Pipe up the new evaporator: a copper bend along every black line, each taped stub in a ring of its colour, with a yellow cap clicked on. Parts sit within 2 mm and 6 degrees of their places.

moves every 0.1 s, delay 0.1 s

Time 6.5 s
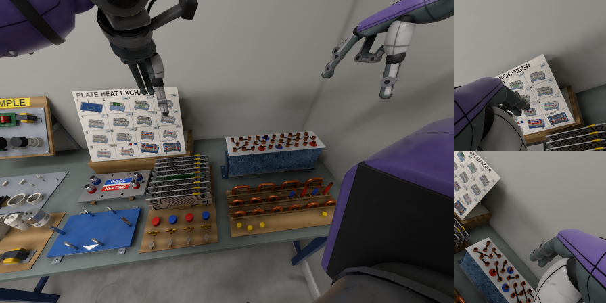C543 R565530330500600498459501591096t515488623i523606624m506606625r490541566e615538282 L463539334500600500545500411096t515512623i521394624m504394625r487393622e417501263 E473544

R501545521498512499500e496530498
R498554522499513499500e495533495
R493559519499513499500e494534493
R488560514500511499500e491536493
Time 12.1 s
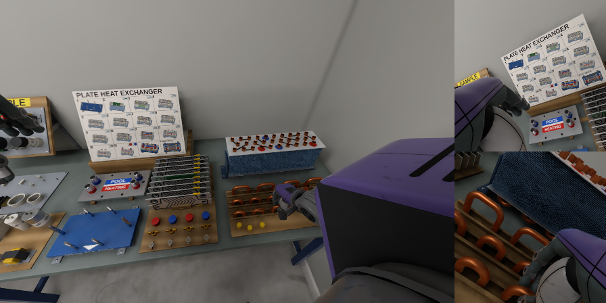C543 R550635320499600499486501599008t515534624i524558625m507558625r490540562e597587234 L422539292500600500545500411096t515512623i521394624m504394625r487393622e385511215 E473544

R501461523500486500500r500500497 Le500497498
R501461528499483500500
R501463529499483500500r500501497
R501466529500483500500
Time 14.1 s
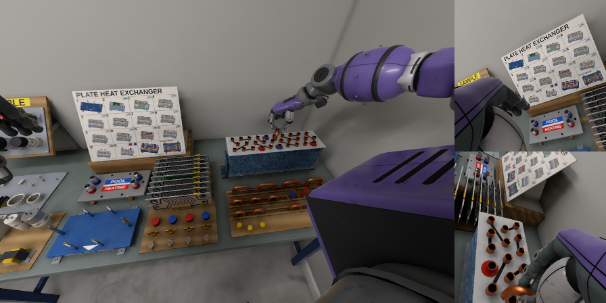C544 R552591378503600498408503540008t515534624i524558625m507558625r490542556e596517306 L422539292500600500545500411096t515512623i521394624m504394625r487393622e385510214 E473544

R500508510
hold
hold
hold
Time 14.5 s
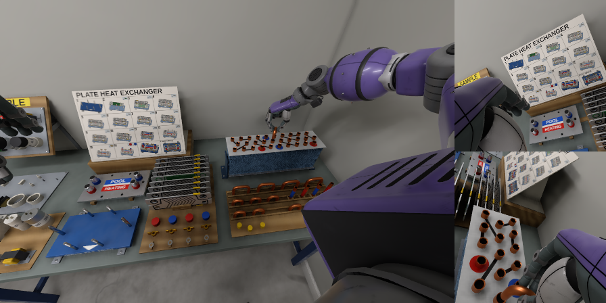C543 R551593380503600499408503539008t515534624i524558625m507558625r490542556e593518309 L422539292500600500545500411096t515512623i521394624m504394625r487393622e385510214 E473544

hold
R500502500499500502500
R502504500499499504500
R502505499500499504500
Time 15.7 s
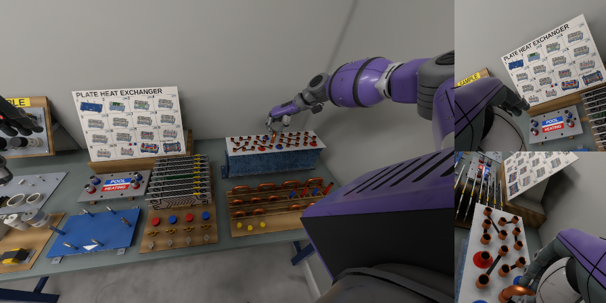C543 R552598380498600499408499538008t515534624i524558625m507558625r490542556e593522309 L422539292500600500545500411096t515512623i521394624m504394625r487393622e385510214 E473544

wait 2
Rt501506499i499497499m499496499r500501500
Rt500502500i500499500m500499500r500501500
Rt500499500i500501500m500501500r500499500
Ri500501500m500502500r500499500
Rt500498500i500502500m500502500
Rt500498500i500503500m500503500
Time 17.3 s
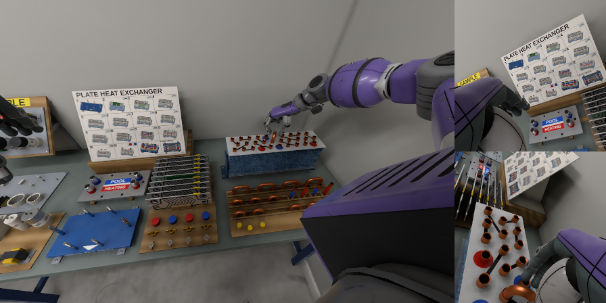C543 R552598380498600499408499538026t515526624i524568625m506567625r490540565e593522309 L422539292500600500545500411096t515512623i521394624m504394625r487393622e385510214 E473544

R496491477500504499500
R495493467499510499500
R492498460499515500500e535509465
R490503460500517500500e535525464
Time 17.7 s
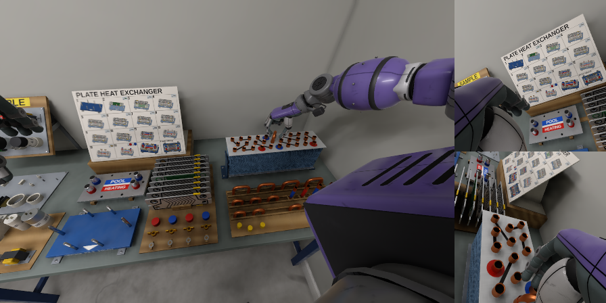C543 R550596369499600498412500547026t515526624i524568625m506567625r490540566e605521298 L422539292500600500545500411096t515512623i521394624m504394625r487393622e385510214 E473544

R489507463500517500500t500499500e528547463
R487512468500517500500e518560467
R487516470500519499500e510555472
R486518472501520499500
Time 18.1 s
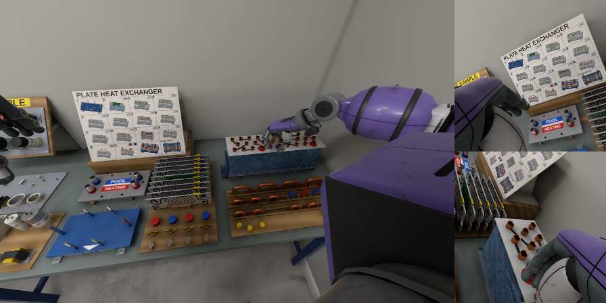C544 R544600354498600499427499568027t515526624i524568625m506567625r490540566e614543283 L422539292500600500545500411096t515512623i521394624m504394625r487393622e385510214 E473544

R488524473500520499500
R487525475500520500500
R487526477500520500500
R487528477500519499500
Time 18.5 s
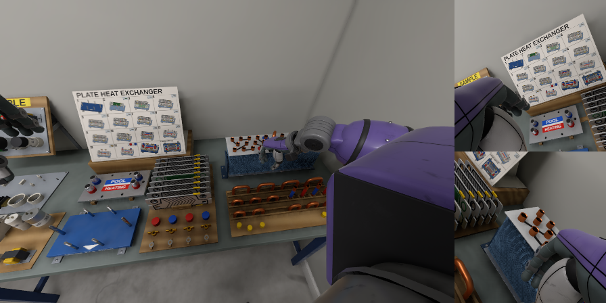C543 R539610342499600499450500587027t515526624i524568625m506567625r490540566e613555278 L422539292500600500545500411096t515512623i521394624m504394625r487393622e385510215 E473544

R487529477500519499500
R486532477500519500500
R487535477500519500500
R490533483500514499500
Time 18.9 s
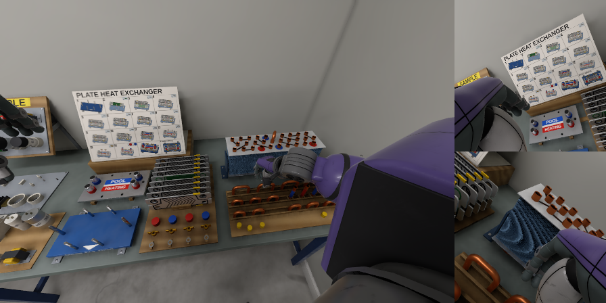C543 R533623332499600499477501597027t515526624i524568625m506567625r490540566e604576271 L422539292500600500545500411096t515512623i521394624m504394625r487393622e385510215 E473544

R494528491500507499500
R498518497
R500508499500501500500
R501502500
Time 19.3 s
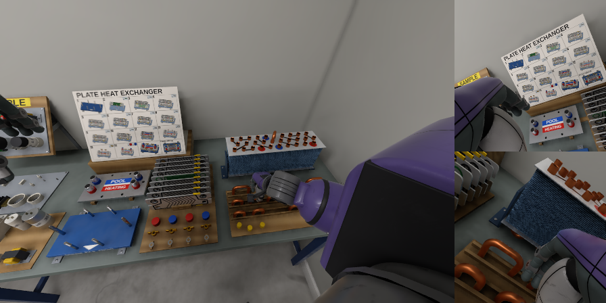C543 R531633328500600499487501599027t515525624i524568625m506567625r490540566e600583267 L422539292500600500545500411096t515512623i521394624m504394625r487393622e385510214 E473544

hold
hold
R501507501t500504500i500496500m500495500
R501518501501500500500
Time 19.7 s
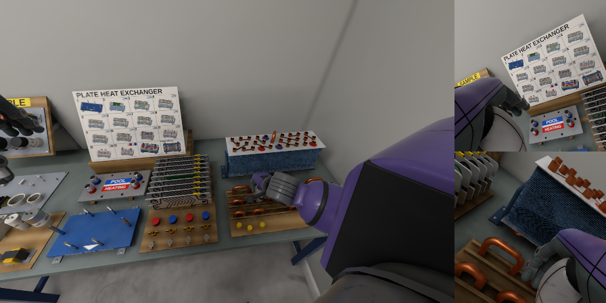C543 R531635328500600499488501599025t515526624i524567625m506566625r490540566e600583266 L422539292500600500545500411096t515512623i521394624m504394625r487393622e385510214 E473544

R500519501i500496500m500495500
R500511501t500503500i500495500m500495500
Rt500503500m500495500
Ri500495500m500495500
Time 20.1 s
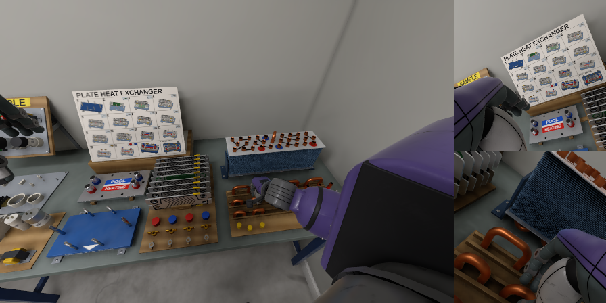C543 R531640329500600500488500599014t515531624i524561625m506559625r490540566e599585265 L422539292500600500545500411096t515512623i521394624m504394625r487393622e385510214 E473544

Rt500503500i500495500m500495500
Rt500503500i500495500m500495500
Rt500499500i500495500m500500499
Rt500502500i500499500m500498499
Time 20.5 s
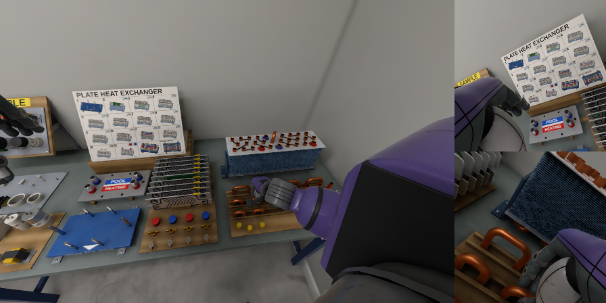C543 R531640329500600500488500599010t515531624i524556626m507556626r490540566e599585265 L422539292500600500545500411096t515512623i521394624m504394625r487393622e385510214 E473544

Rt500507498i499498499m500496498r500500499
R500493499t501512497i499497498m499494498r500500497
R500480500t501512497i499496498
R499466502i499495498m499494498r500500497
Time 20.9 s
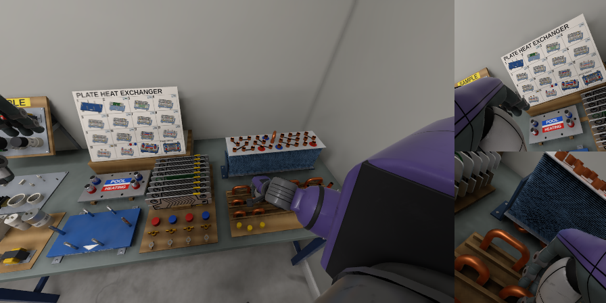C543 R531636329500600500488500599008t515533624i524556625m506556625r490540564e600583265 L422539292500600500545500411096t515512623i521394624m504394625r487393622e385510214 E473544

R499456504r500500497e507486518
R498452511
R496451519m500494497r500500497
R494456527500499500500
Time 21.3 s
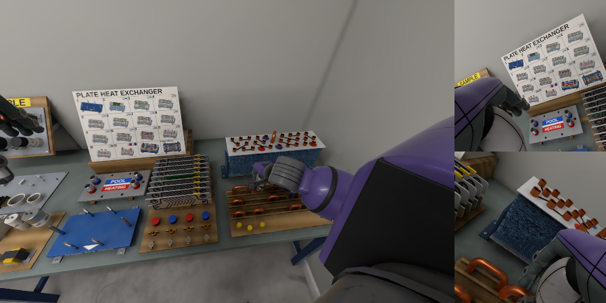C543 R530616333500600501488500599008t515533624i524556625m506555626r490540560e600578275 L422539292500600500545500411096t515512623i521394624m504394625r487393622e385510215 E473544

R493463534r500501497
R492467539501500500500
R491469542
R491473541r500501498
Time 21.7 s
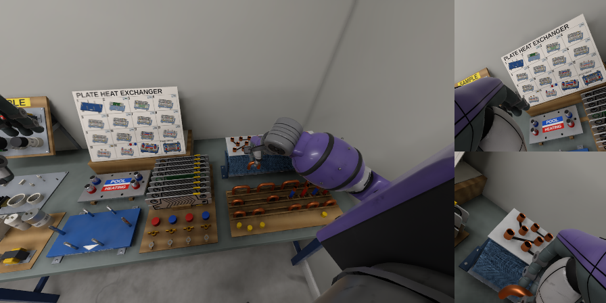C543 R527601350500600501487499599008t515533624i524556625m506555626r490541558e592576289 L422539292500600500545500411096t515512623i521394624m504394625r487393622e385510214 E473544

R491475540
R493482533
R495493523
R498500512
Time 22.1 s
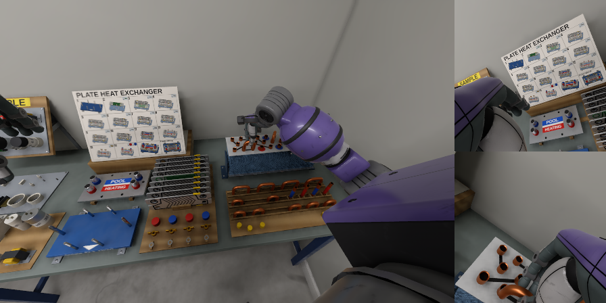C544 R524593364500600501487499599008t515533624i524556625m506555626r490542556e584575299 L422539292500600500545500411096t515512623i521394624m504394625r487393622e385510214 E473544

hold
hold
R500500499501500500500
R500500500
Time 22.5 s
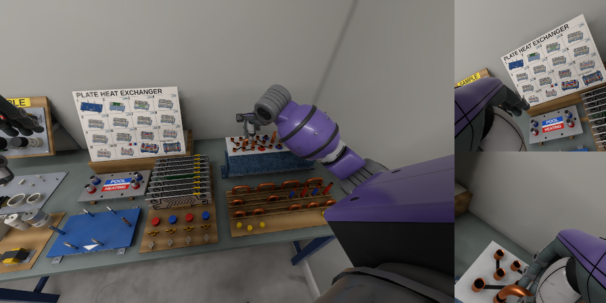C543 R523593365500600502487498599008t515533624i524556625m506555626r490542556e583575299 L422539292500600500545500411096t515512623i521394624m504394625r487393622e385510214 E473544

hold
R500502502499498498500
R500503503498496496500
R500504502
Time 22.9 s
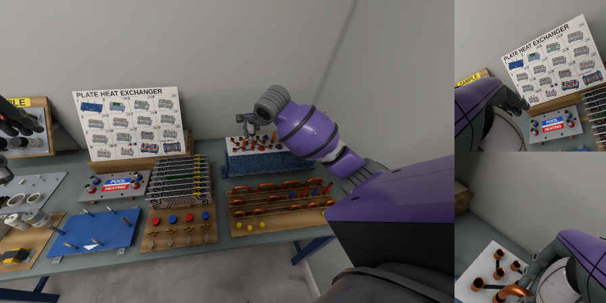C543 R524594366503600501485500599008t515533624i524556625m506555626r490542556e583574300 L422539292500600500545500411096t515512623i521394624m504394625r487393622e385510214 E473544

R500505500499499499500
R500505499
R500505500
R500505500
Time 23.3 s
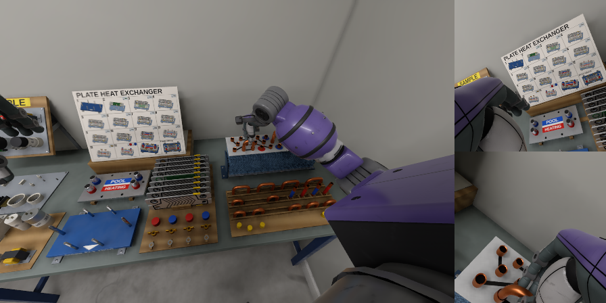C543 R524596366504600500484501599008t515533624i524556625m506555626r490542556e583575300 L422539292500600500545500411096t515512623i521394624m504394625r487393622e385510214 E473544

R500504500
R500503500
R500503500
hold
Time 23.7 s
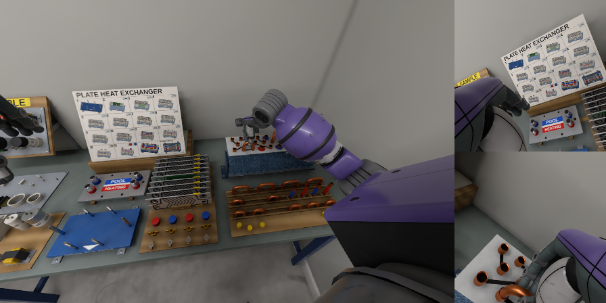C543 R524598366504600500484501599008t515533624i524556625m506555626r490542556e583575299 L422539292500600500545500411096t515512623i521394624m504394625r487393622e385510214 E473544

hold
Rt500510497r500501500
Rt500505499i500498500m500497499
Rt500499500i500501500m500501500r500499500
Rr500499500
Rt500498500i500502500m500502500
Rt500498500i500502500m500502500
Rt500497500i500503500m500503500
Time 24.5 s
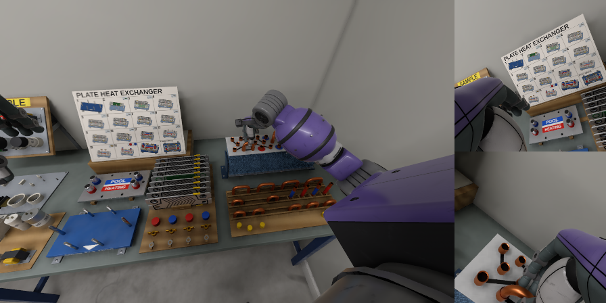C543 R524598366504600500484501599013t515530625i524558626m506558626r490542556e583575299 L422539292500600500545500411096t515512623i521394624m504394625r487393622e385510214 E473544

Rt500493500i500509500m500511500r500499504
Rt500496500r500499505
Rt500498500r500500507
Rr500499506
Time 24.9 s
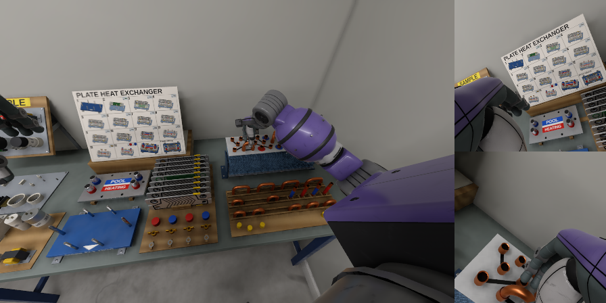C543 R524598366504600500484501599027t515525625i524567626m507568626r490541561e583575299 L422539292500600500545500411096t515512623i521394624m504394625r487393622e385510214 E473544

hold
Rr500499502
Rr500500501
Rr500500501
R499493498
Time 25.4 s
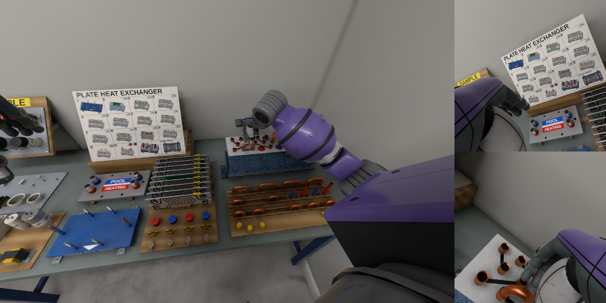C543 R524598366504600500484501599028t515525625i524567626m507569626r490540566e583575299 L422539292500600500545500411096t515512623i521394624m504394625r487393622e385510214 E473544

R498481494
R496481480502500501500
R494493462503500501500
R492511454504501501500
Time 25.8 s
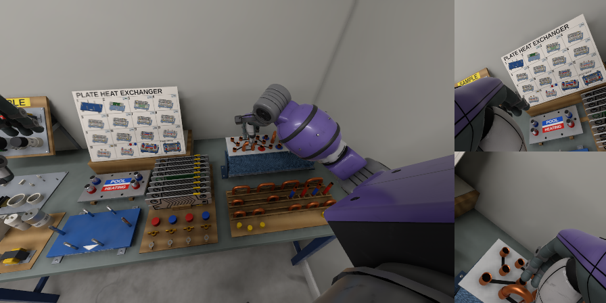C544 R522592357503600502484498599028t515525625i524567626m507569626r490540566e585575298 L422539292500600500545500411096t515512623i521394624m504394625r487393622e385510214 E473544

R491525455504501502500
R490536460504500502500e512515472
R489542463504500502500e509516471
R489543466505500502500e505517469
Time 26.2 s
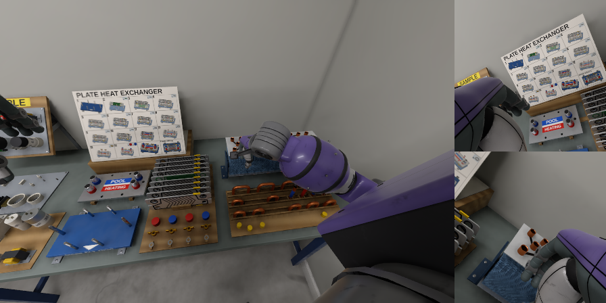C543 R518606339500600509485491598028t515525625i524567626m507569626r490540566e590582286 L422539292500600500545500411096t515512623i521394624m504394625r487393622e385510214 E473544

R490543467505501502500e502518468
R491543470504501501500
R491545474503500501500
R493538484503500501500
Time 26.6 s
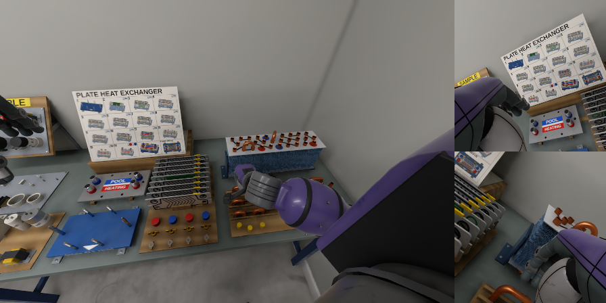C543 R513625327498599516486484598028t515525625i524567626m507569626r490540566e590589272 L422539292500600500545500411096t515512623i521394624m504394625r487393622e385510214 E473544

R496530493
R499518499
R500507501
hold
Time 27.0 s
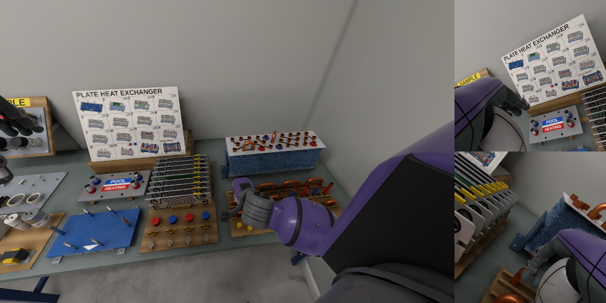C543 R512633325498599517486483597028t515525625i524567626m507569626r490540566e589591268 L422539292500600500545500411096t515512623i521394624m504394625r487393622e385510214 E473544

hold
R500502500t500501500i500499500m500498500
R501511502499501500500t500506500i500494500m500494500
R501520502498503501500
R501516502t500505500i500494500m500493500
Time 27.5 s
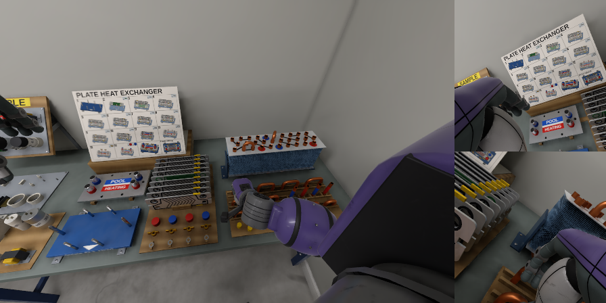C543 R513637325498599516487484598021t515528625i524564626m507565626r490540566e588592267 L422539292500600500545500411096t515512623i521394624m504394625r487393622e385510214 E473544

R500508501t500505500i500494500m500493500
Rt500505500i500494500m500493499
Rt500505500i499493500m500493499
Rt500502499i499498499m500498499
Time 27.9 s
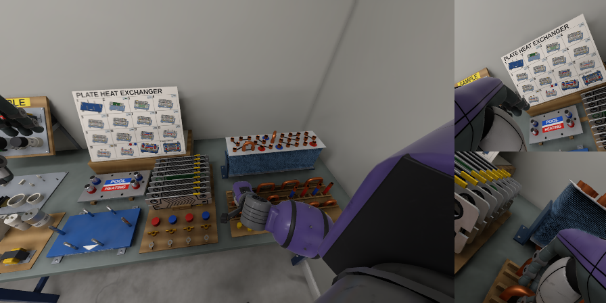C543 R512640326497599515489484598010t515533625i524558626m507558626r490540566e588593267 L422539292500600500545500411096t515512623i521394624m504394625r487393622e385510214 E473544

Rt500507497i499497498m499497498r500500499
Rt501512496i499496498m499496498r500500497
Rt501513496i499495498m499495497
R500497501r500500497
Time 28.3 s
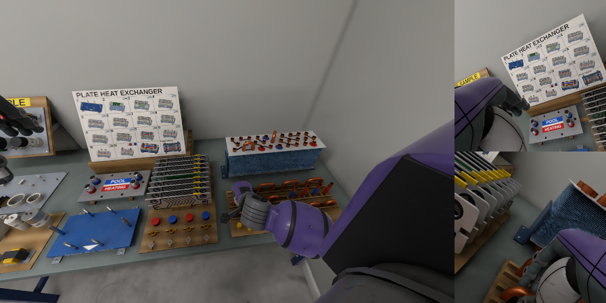C543 R512640326497599515489484598008t515534624i524557626m506557626r490540564e588593267 L422539292500600500545500411096t515512623i521394624m504394625r487393622e385510214 E473544

R500486502500501500500t501511497i499494498r500500497e500497507
R500473505500504500500m500495498e498498510
R500463512500510500500r500500497e487504512
R499457518500516500500e474509516
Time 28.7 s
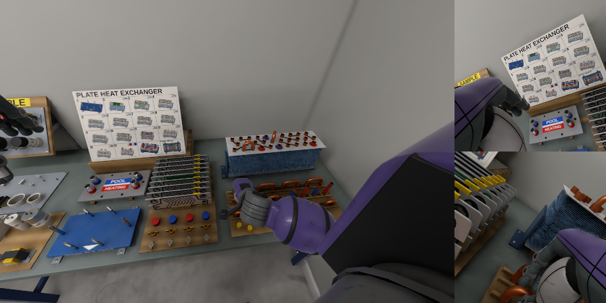C543 R513632327498599516493484599008t515534624i524557626m506557625r490540561e586593270 L422539292500600500545500411096t515512623i521394624m504394625r487393622e385510214 E473544

R499458521500519499500r500501497e466511520
R499461521500519499500e463509523
R499462521500519499500
R499463521501519500500r500501499
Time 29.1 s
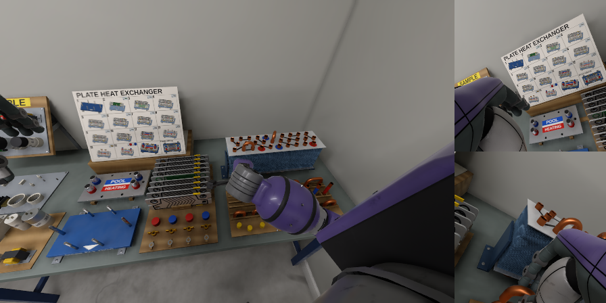C543 R512614336503599516520484597008t515534624i524557626m506557625r490541557e570597280 L422539292500600500545500411096t515512623i521394624m504394625r487393622e385510214 E473544

R498469520501517500500e459503517
R499473518501515500500e442513495
R500475519500515499500r500501499e430514487
R500476523500517499500e430502496
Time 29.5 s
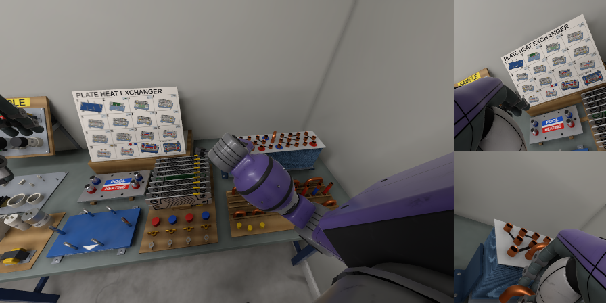C544 R512601345506599515544484588008t515534624i524557626m506557625r490542557e546600281 L422539292500600500545500411096t515512623i521394624m504394625r487393622e385510214 E473544

R498476530500518499500e439488510
R498480538501519499500e452479522
R497488543501519498500
R497495547501519498500
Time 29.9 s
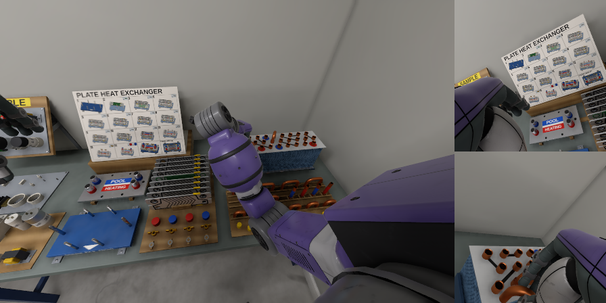C543 R512592359511599512566484573008t515534624i524557626m506557625r490543556e525592290 L422539292500600500545500411096t515512623i521394624m504394625r487393622e385510215 E473544

R497501543501515499500
R498507532501509500500
R499509519
R500506508
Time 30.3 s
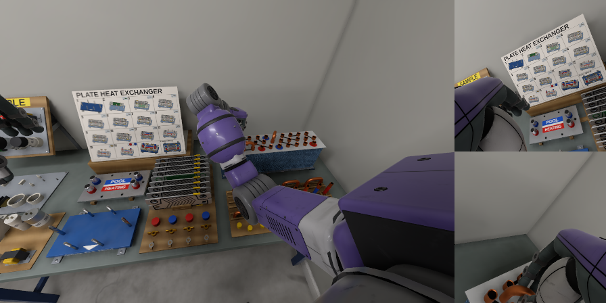C544 R510593374514599509578483560008t515534624i524557626m506557625r490543556e519584297 L422539292500600500545500411096t515512623i521394624m504394625r487393622e385510214 E473544

hold
R501500501501500500500
hold
R500501501
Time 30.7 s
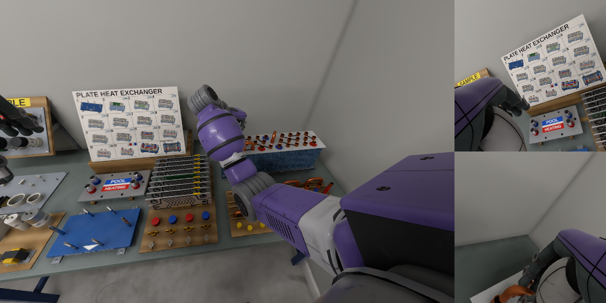C543 R511593375514599510578483560008t515534624i524557626m506557625r490543556e520584298 L422539292500600500545500411096t515512623i521394624m504394625r487393622e385510214 E473544

R500503501500500502500
R501504502
R501504501
R500505501
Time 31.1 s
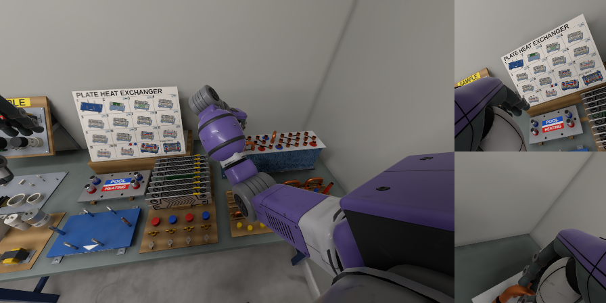C543 R511595376512599510579484560008t515534624i524557626m506557625r490543556e520584297 L422539292500600500545500411096t515512623i521394624m504394625r487393622e385510214 E473544

R500505500500500501500
R500505500
R500505500
R500505500
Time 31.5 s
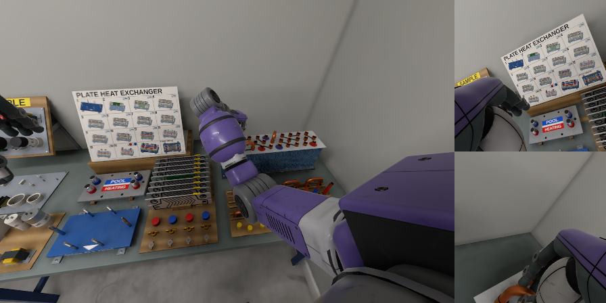C543 R511597376511599510579485560008t515534624i524557626m506557625r490543556e520585297 L422539292500600500545500411096t515512623i521394624m504394625r487393622e385510214 E473544

R500504500
R500503500
hold
hold
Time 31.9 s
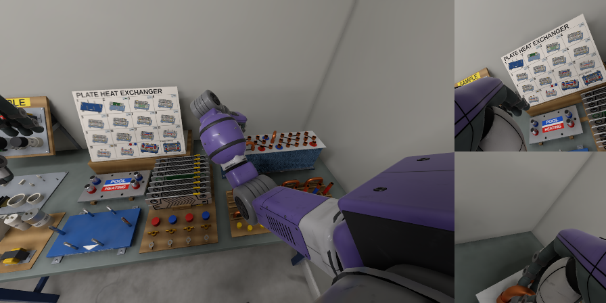C543 R511598376511599510579485560008t515534624i524557626m506557625r490543556e520585296 L422539292500600500545500411096t515512623i521394624m504394625r487393622e385510214 E473544

hold
Rt501507498i499496499m500497499
Rt500501500i500499500m500499500
Rt500499500i500501500m500501500
Rt500499500i500502500m500502500
Rt500498500i500502500m500502500
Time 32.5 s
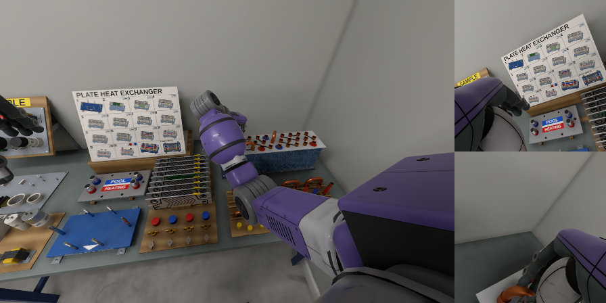C543 R511598376511599510579485560011t515532625i524558626m506559626r490543556e520585296 L422539292500600500545500411096t515512623i521394624m504394625r487393622e385510214 E473544

Rt500498500i500503500m500503500
Rt500493500i500508500m500508500r500499503
Ri500508500m500508500r500498506
Rr500497506
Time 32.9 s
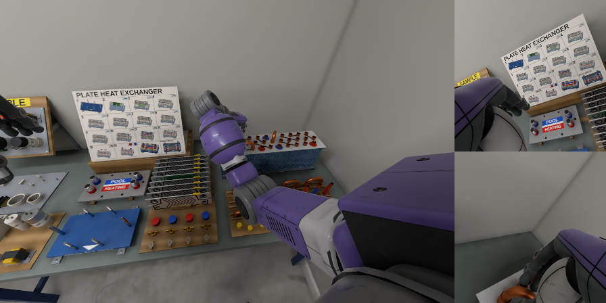C543 R511598376511599510579485560024t515527625i524565626m506566626r490541559e520585296 L422539292500600500545500411096t515512623i521394624m504394625r487393622e385510214 E473544

Rr500499506
Rr500500504
Rr500500503
hold
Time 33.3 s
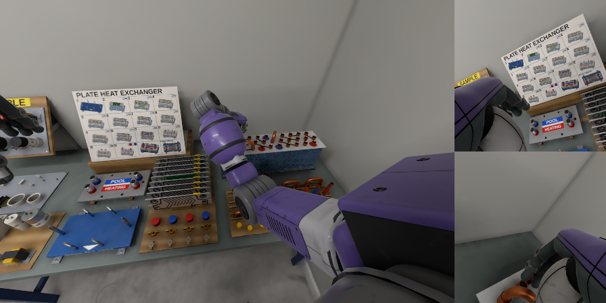C543 R511598376511599510579485560027t514525624i524568626m506568626r490540566e520585296 L422539292500600500545500411096t515512623i521394624m504394625r487393622e385510214 E473544

Rr500500501
R499496499
R498486495
R499480486500497500500t501501500
R501485470499490501500
